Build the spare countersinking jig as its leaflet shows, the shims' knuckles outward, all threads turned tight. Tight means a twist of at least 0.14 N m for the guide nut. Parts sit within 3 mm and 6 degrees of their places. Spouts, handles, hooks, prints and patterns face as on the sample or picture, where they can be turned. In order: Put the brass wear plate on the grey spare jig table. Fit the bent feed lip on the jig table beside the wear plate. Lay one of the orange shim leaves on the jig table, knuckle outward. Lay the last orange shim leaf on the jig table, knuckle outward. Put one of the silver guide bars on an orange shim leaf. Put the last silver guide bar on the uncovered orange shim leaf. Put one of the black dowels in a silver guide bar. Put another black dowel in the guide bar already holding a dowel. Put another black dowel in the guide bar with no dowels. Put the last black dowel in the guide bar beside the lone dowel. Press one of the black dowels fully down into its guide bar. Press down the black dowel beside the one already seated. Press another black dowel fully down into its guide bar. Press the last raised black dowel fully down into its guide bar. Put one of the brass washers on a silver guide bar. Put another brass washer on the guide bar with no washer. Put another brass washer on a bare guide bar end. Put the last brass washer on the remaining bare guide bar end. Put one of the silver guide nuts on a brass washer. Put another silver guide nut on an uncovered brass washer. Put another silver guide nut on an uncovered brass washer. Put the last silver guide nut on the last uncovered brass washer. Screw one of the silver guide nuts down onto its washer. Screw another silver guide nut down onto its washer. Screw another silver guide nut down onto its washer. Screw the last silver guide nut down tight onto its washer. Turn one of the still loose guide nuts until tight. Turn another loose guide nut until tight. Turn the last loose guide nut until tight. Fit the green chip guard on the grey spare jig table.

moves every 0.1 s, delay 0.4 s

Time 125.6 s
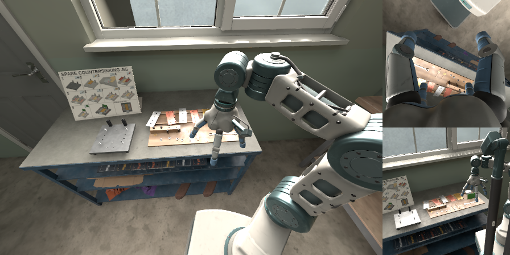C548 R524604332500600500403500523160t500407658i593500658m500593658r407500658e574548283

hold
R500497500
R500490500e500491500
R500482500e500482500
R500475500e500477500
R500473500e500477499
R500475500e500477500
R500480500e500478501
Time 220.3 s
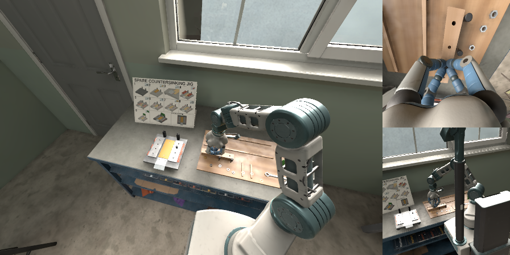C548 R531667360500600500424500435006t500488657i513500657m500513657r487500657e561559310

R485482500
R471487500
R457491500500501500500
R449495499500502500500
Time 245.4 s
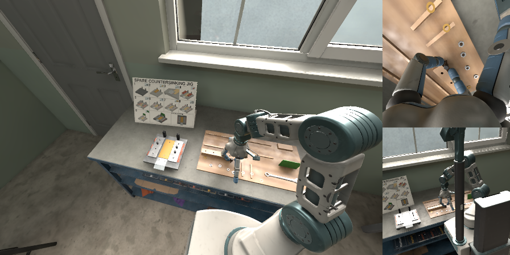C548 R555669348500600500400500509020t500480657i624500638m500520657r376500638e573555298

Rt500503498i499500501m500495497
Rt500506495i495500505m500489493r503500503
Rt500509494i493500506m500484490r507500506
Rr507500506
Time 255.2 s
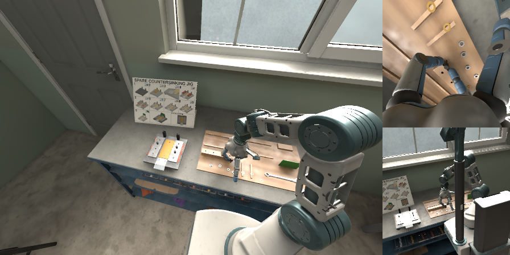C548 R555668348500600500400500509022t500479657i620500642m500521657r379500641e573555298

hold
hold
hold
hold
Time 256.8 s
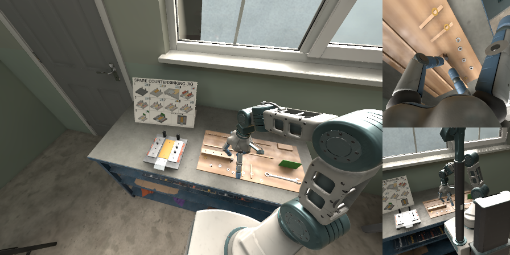C548 R555656348500600500400500508022t500479657i624500638m500521657r376500639e576552292

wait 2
R500507500
R500514500
R500519501
R500519501
R500518500
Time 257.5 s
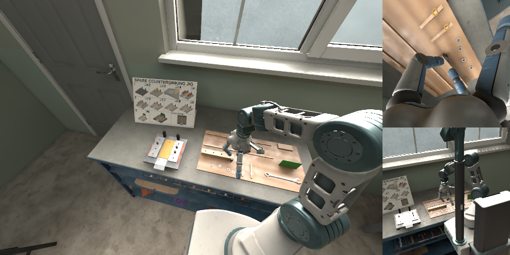C548 R555656348500600500400500509022t500479657i624500638m500521657r376500638e576552291

R500515499
R500511499
R500507500
hold
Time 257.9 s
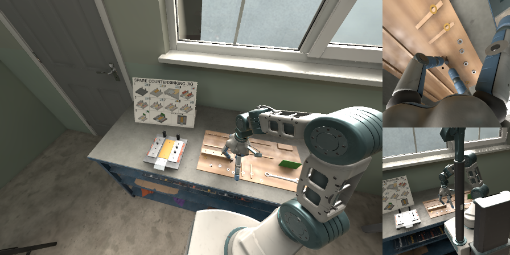C548 R555664349500600500400500509022t500479657i624500638m500521657r376500638e574553295

R500501500
hold
hold
Rt500505500m500495500
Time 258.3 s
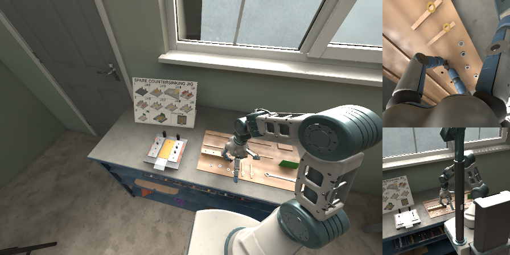C548 R555668348500600500400500509022t500479657i624500638m500521657r376500638e573554298

hold
Rt500505500
Rt500505500m500495500
Rt500505500m500495500
Rt500505500m500495500
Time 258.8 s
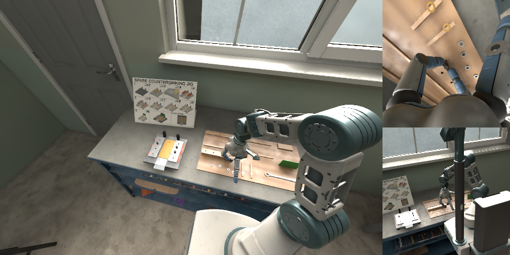C548 R555668348500600500400500509018t500482657i624500638m500519657r376500638e573554298

Rt500502498m500496498
Rt500506496i498500502m500491494r502500502
Rt500509494i494500505m500485491r506500505
Ri493500506r507500506
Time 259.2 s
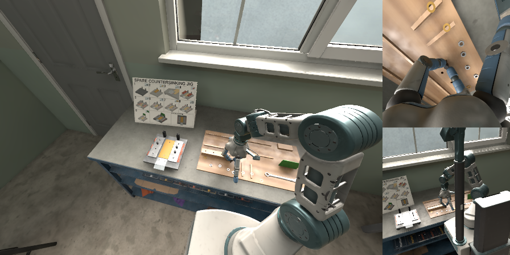C548 R555668348500600500400500509009t500486658i624500638m500515658r376500638e573554298

Rt500506497i493500506m500491495r507500506
Rt500503498i493500505m500495497r507500505
Rt500503499i493500505r507500505
Rm500494497
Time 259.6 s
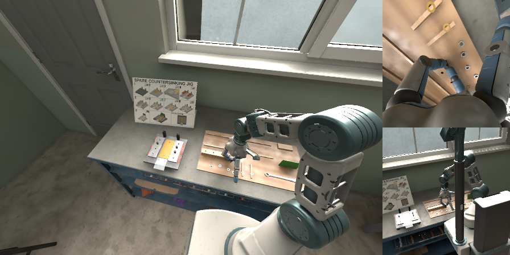C548 R555668348500600500400500509007t500487657i621500641m500513657r379500641e573554298

Ri494500504r506500504
R500499501
R500492501i495500503r505500503
R500485500
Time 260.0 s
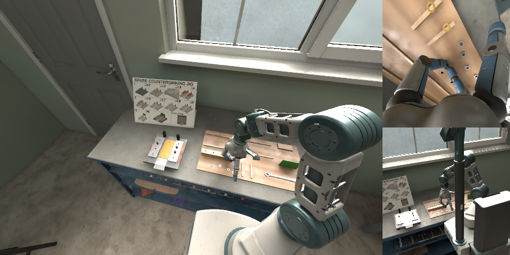C548 R555668348500600500400500509008t500487657i612500647m500514657r388500647e573554298

R500480499
R498478500i498500501r502500501
R489477502
R477478504499499500500
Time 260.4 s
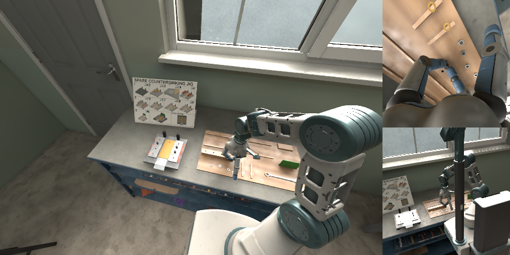C548 R555666348500600500400500509008t500487657i607500651m500514657r393500651e573554298

R463482506t500504498i499500501m500493497r501500501
R453488508i499500501
R447493509r501500501
R446497509t500505497i498500501m500492496r502500501e474507519
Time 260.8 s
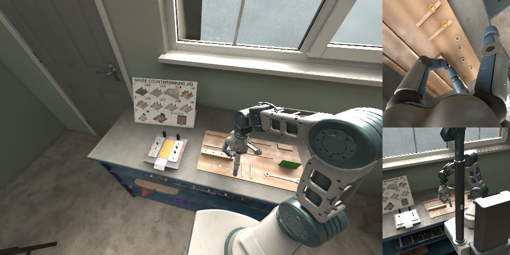C548 R550656349500600500400500508008t500487657i605500652m500514657r395500652e574552293

R446498509t500506497m500490495e473510519
R447498509t500507496i498500501m500489494
R446499509t500508496i497500501m500487493r503500501
R446499509t500507497i497500501m500489494
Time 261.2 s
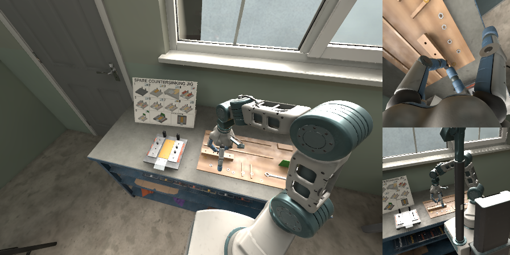C548 R529652353500600499400500508008t500487657i604500653m500514657r396500653e564553300

R446498509t500505497i496500502m500490495r504500502
R446498509t500504498i496500502m500492496r504500502
R446499509t500503498i499500500m500494497r501500500
R446498509i502500499r498500499
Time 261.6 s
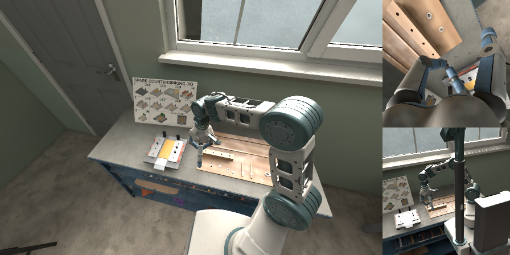C548 R509651356500600499400501508007t500488657i601500654m500514657r398500654e554556306

R446498509501499500500i504500498r496500498
R446499509i504500498r496500498
R447500509t500504498i503500498
R449502509r498500499
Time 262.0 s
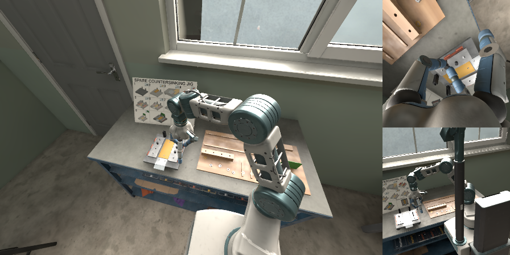C548 R486650360500600499400501508008t500487657i598500655m500514657r402500655e538561314

R454507508t500505498i499500500m500492496r501500500
R462512506t500506497i497500502m500490495r502500501
R477514504t500507497m500489494r504500502
R489514502t500508496i497500502m500487493e492513503
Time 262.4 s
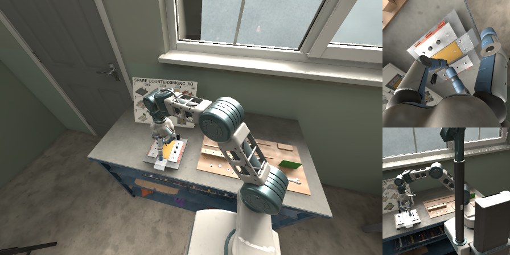C548 R463650364501600499400501507008t500487657i602500653m500514657r398500653e520567321

R497509501t500507497i497500501m500489495r503500502e499507501
Rt500504498m500494497
Rt500503499i501500499r498500499
R500499499500500501500i504500498m500494497r496500498
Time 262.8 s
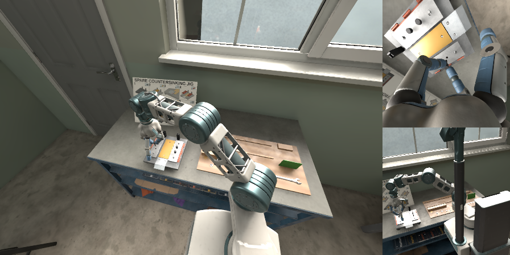C548 R449655366501600499400501507007t500487657i600500655m500514657r400500654e507575324

R501500500i505500498r495500497
Ri505500498
R500500500
hold
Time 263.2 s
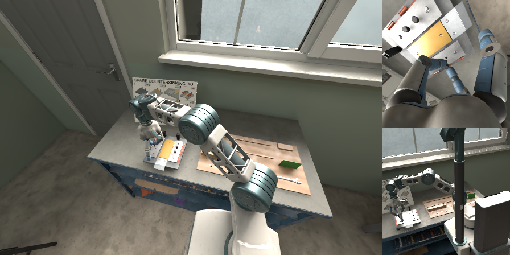C548 R449657366500600500400500507008t500487657i599500655m500514657r400500655e506577325

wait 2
R500504499
R500508499
R501510500
R501510500
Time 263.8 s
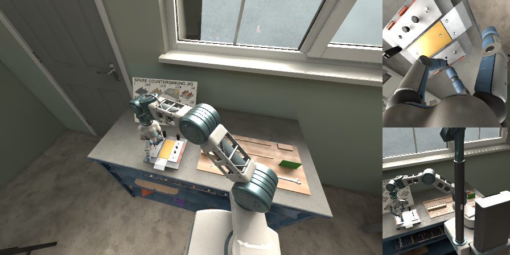C548 R449657366500600500400500507008t500487657i604500653m500514657r397500653e506577325

R500509500
R500507499
hold
Rt500504498r499500500
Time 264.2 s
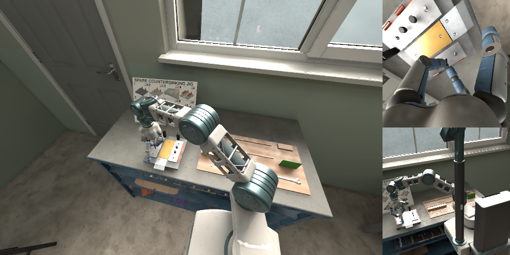C548 R449661366500600500400500507008t500487657i604500653m500514657r397500653e506578325

Rt500506497i498500501m500492496r501500501
Ri496500502m500491496r503500502
R500502501t500508496i495500502m500489494r505500502
R500504501i496500502m500487493r504500502
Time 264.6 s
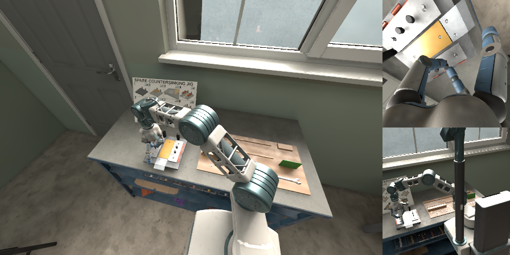C548 R449662366500600500400500507008t500487657i604500653m500514657r397500653e506578325

R500507500t500509496i497500502m500486493r503500501
R501508499i498500501m500487493r502500501
R501509500
R500509500
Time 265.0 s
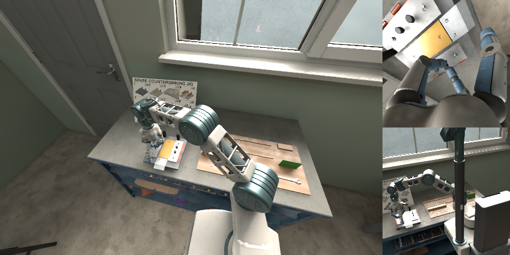C548 R449662366500600500400500507007t500487657i600500654m500513657r400500654e506578326

R500509500
hold
hold
hold
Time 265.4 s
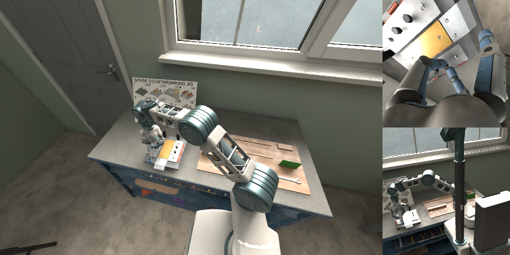C548 R449665366499600500400499507007t500487657i598500656m500513656r402500655e505579326

Rt500507497m500490495
R500502500t500502499m500497499
R500501500t500499500m500501500
R500499500t500497500m500503500
R500494500
R500488500
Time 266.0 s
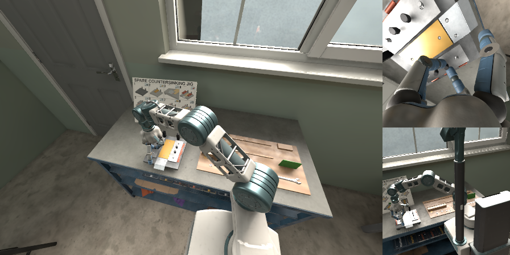C548 R449666366500600500400500507007t500487657i598500656m500513656r402500656e505580326

R500485500m500500499
R500487501t500498500i512500493m500501500r487500493
R500492500i518500489m500501501r485500491
R500497500i518500489r485500491
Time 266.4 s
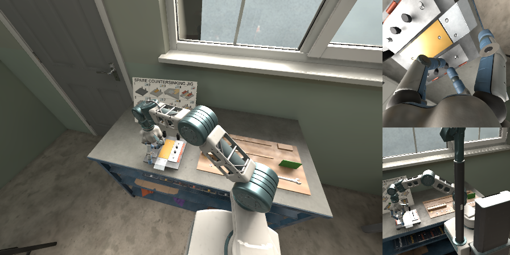C548 R449664366500600500400500507013t500484657i598500656m500516657r402500656e505579326

Ri513500492m500501501r486500490
Ri509500494r489500492
Rt500504500i508500493m500495500r489500492
hold
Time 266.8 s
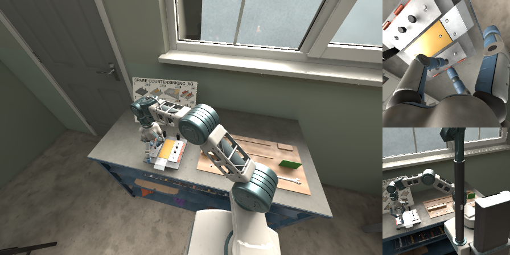C548 R449660366500600500400500507015t500483657i609500649m500517657r391500650e506577325

R500501500t500504500
R500502500t500504500m500495500
R500504500t500504500m500495500
R501506500t500504500m500495500
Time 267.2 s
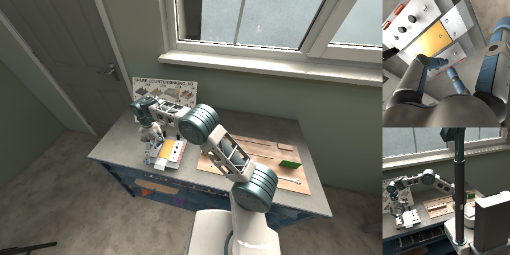C548 R449660366500600500400500507010t500485657i622500640m500514657r377500639e506577325

R501508500t500505500m500495500
R500509500t500504500
R500509499t500502499m500497498
R501510499t500507496i498500501m500489494r502500502
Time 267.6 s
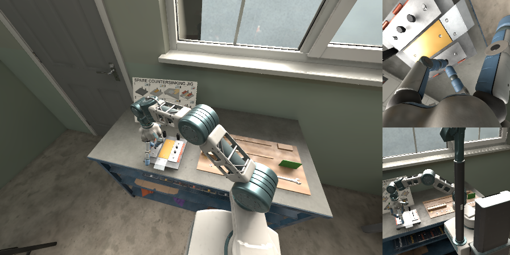C548 R448661366500600500400500507002t500489657i624500638m500510658r376500638e506578325

R501509500t500513492i495500504m500480488r506500505
R500507500t500516491i493500506m500477485r507500506
R500507500i493500505r507500506
R501508500t500514492i493500505r507500505
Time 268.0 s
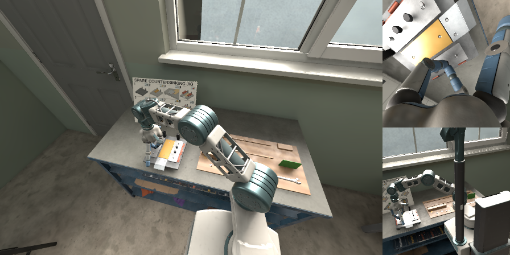C548 R448664366499600500400499507000t500491658i624500638m500507657r376500638e505579326

Ri493500505r507500505
Ri493500505r507500505
Ri493500505r507500505
R500507500i494500504m500478486r506500504
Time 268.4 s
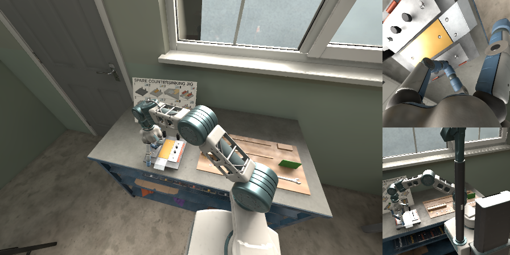C547 R448665366499600500400499507000t500493657i617500644m500506657r383500644e505579326

R500501500t500508495i501500499m500485491r500500499
R501495500t500499498i510500493m500499497r490500493
R501488503t500492501i516500488m500509501r484500488
R502482507t500492501i514500489m500510501r486500489
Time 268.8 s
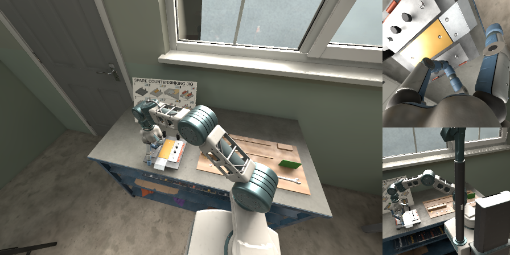C547 R448665366499600500400499507000t500493657i608500650m500506657r392500650e505579326

R504484514
R505490519
R505499516m500502500
R502507509
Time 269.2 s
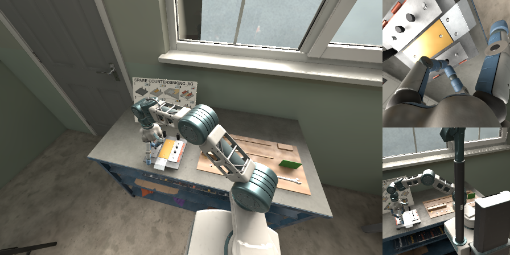C548 R449661367500600500400500507002t500488656i618500643m500509656r382500643e505578326

hold
R500502501
hold
hold
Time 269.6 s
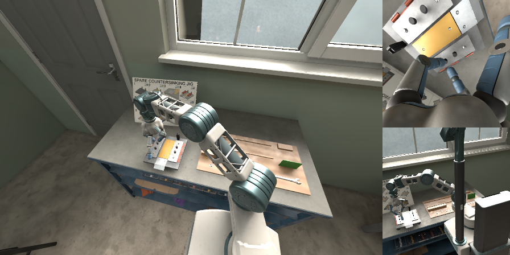C548 R451659373500600499400500507013t500484657i624500638m500516657r376500639e506579328

R500501500t500505500m500495500
hold
R500502500t500505500
R500503500t500505500m500495500
R500506500t500505500m500495500
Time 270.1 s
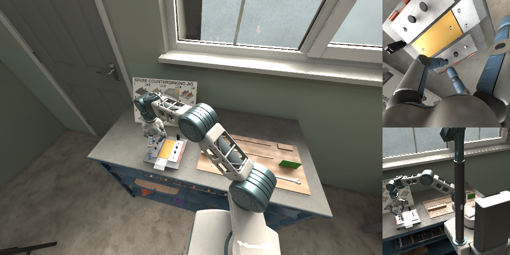C548 R451660374500600500400500507012t500485658i624500638m500516657r376500638e505579329

R500508500t500505500m500495500
R501510500t500502499m500497499
R501509500t500507496i498500502m500489494r501500501e500506502
R500510500t500512493i495500504m500481488r505500504e499507502
